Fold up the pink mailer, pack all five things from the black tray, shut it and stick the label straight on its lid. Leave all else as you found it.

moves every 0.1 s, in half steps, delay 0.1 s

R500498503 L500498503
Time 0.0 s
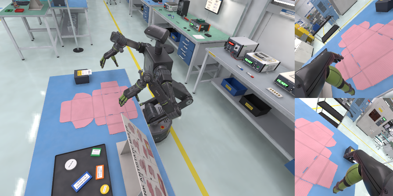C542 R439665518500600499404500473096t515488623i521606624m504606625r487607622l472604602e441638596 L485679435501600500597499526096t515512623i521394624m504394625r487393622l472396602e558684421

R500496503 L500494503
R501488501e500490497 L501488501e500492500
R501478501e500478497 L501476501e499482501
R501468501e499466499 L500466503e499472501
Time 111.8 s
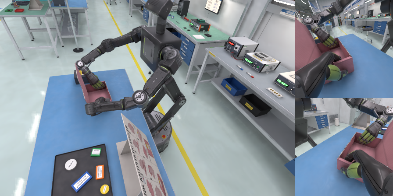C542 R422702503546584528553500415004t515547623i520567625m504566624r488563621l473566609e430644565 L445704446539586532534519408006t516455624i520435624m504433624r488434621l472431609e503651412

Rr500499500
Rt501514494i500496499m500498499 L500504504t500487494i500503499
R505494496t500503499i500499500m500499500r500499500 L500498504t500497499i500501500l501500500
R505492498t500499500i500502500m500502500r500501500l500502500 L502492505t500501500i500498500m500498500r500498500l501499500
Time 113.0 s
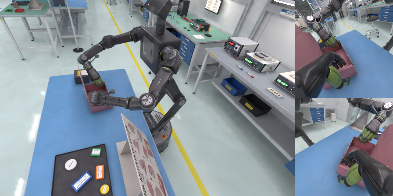C542 R423693503530594517549501413041t515519624i521576625m504575625r488575622l473577609e430640579 L445690447520596518537509407041t515481624i521426625m504426626r488425621l473422609e515646400

R507460504488508523500 L508442502477492526500
R507462504488508523500i500499500 L522444498478492524500
R507462504488506523500e506476540 L550452488485490519500
R507464508488508523500 L576464477491490513500m500499500
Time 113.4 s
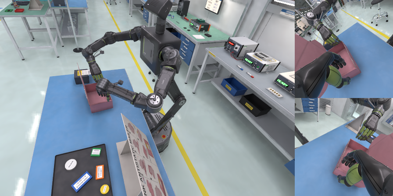C542 R423685503514599507544500410040t515519624i521574625m504574625r488575622l473577609e431635590 L450679445502600503542502409040t515481625i521426625m504426625r488425621l472423609e525639392

R508464515490510522500 L591478470494488506500
R509468530492514519500 L597484468500488500500
R507476549494518511500 L598486466501490498500
R509486568495522504500 L595486467500490500500
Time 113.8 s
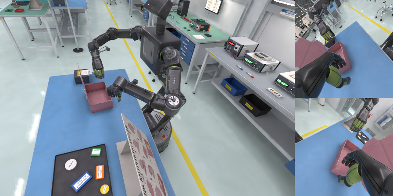C542 R424679509500600500534500406040t515519624i521574625m504574625r488575622l473577609e436630602 L470675438499600501550501413040t515481625i521426625m504425625r488425621l472423609e549632386

R508492577499524502500 L597488468501488498500
R508494579500524500500 L596488465501488498500
R508494579500524500500 L594488455500488500500
R508494577500524500500 L591490449500486500500
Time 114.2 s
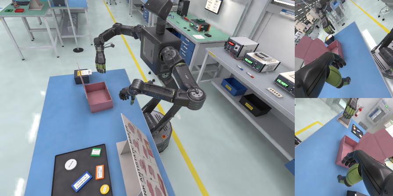C542 R425677526499600499516499401040t515519624i521574625m504574625r488575622l473577609e448624619 L491673430498600501557501418040t515481625i521426625m504425625r488425621l472423609e574617388

R508494577501524498500 L585494439501486498500
R508494579501524498500 L580498432499486497500
R506494578500524500500 L572498425498484499500e566436547
R507494576500524500500 L564500419500482500500
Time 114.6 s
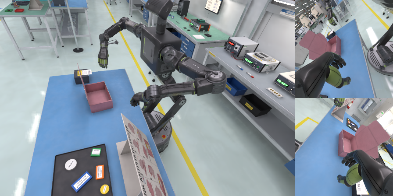C542 R426676541499600500500500400040t515519624i521574625m504574625r488575622l473577609e459616628 L506672418499600501565501424040t515481625i521426625m504425625r488425621l472423609e589601395

R507494576500524500500 L558504413500482500500
R507494576501524498500 L555506411501484498500
R506494574501522498500 L551506409501484498500
R505496566500520500500e560466514 L544504417498484499500
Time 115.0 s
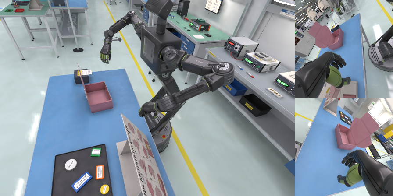C542 R428675560500600500480500402040t515519624i521574625m504574625r488575622l473577609e478602637 L519673396499600502576502435040t515481625i521426625m504425625r488425621l472423609e598594403

R503496554500516500500 L537504431498486499500
R502498535500510500500 L526502455499492497500
R500500516500506500500 L512500477499496497500
R498500504 L501500494
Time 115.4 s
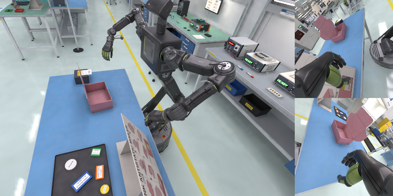C542 R429675568499600499471499404040t515519624i521574625m504574625r488575622l473577609e485598638 L526674386499600501580501441040t515481625i521426625m504425625r488425621l472423609e599594404

L498500499500500500500
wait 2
L497498501
hold
R499498502
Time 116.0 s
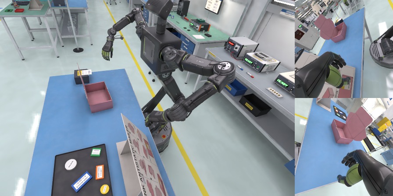C542 R429675568499600499471499404040t515519624i521574625m504574625r488575622l473577609e485598638 L525674386499600501580501440040t515481625i521426625m504425625r488425621l472423609e599594404

hold
hold
hold
B501505506
B502515518
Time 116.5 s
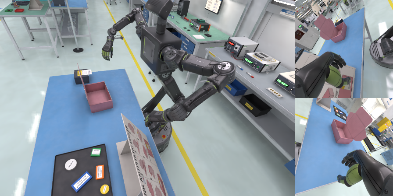C542 R429675568499600499471499404040t515519624i521574625m504574625r488575622l473577609e485598637 L525674386499600501580501441040t515481625i521426625m504425625r488425621l472423609e600594404

B504529533
B506541546
B506549556
B506553561
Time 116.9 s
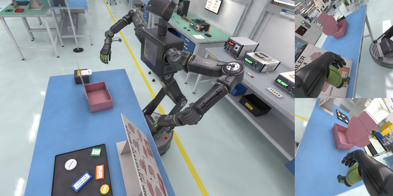C542 R428675543499600499482499402040t515519624i521574625m504574625r488575622l473577609e475598614 L544674373499600500587501450040t515481625i521426625m504425625r488425621l472423609e620594398

B506552560
B506548555
B505539546
B503528533
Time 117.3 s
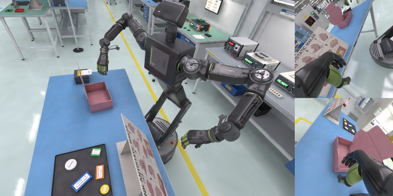C542 R433674502499600500500500400040t515519624i521574625m504574625r488575622l473577609e467598584 L578674354499600501594502466040t515481625i521426625m504425625r488425621l472423609e645594394

B502515518
B503507509
B509512516
B517524531
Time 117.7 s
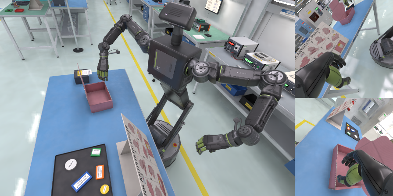C542 R435675491499600499505499400040t515519624i521574625m504574625r488575622l473577609e465598573 L588674352499600500596501471040t515481625i521426625m504425625r488425621l472423609e653594393

B524535545
B529544556
B532549561
B532549561
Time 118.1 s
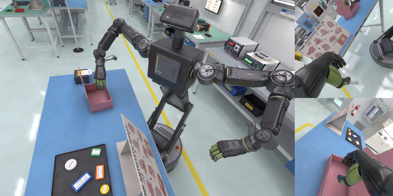C542 R439675454500600499520499402040t515519624i521574625m504574625r488575622l473577609e455598537 L610674338499600501599501485040t515481625i521426625m504425625r488425621l472423609e670594389

B529544556
B524536548
B518526535
B509514519
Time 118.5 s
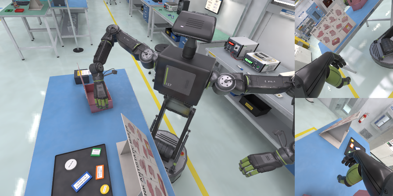C542 R450674415500600500535500406040t515519624i521574625m504574625r488575622l473577609e452598504 L637674328499600501600501501040t515481625i521426625m504425625r488425621l472423609e686594389

hold
hold
L498496505
hold
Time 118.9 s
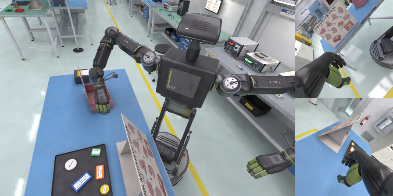C542 R451675412500600499537499407040t515519624i521574625m504574625r488575622l473577609e452598502 L640674329499600500600501503040t515481625i521426625m504425625r488425621l472423609e687594389

hold
hold
hold
hold
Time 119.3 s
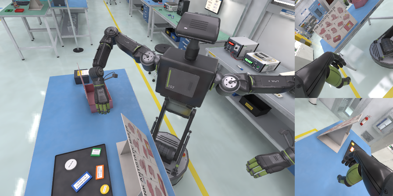C542 R451674411500600499537499407040t515519624i521574625m504574625r488575622l473577609e452598502 L640674328499600500600501503040t515481625i521426625m504425625r488425621l472423609e687594389

hold
E498500
E483498
E455495
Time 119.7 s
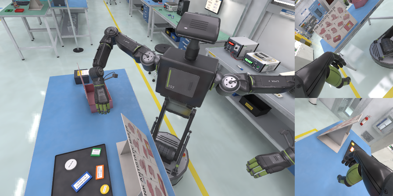C542 R451675412500600499537499407040t515519624i521574625m504574625r488575622l473577609e452598501 L640674328499600500600501503040t515481625i521426625m504425625r488425621l472423609e687594389

E421492
E392489
E373487
E369487
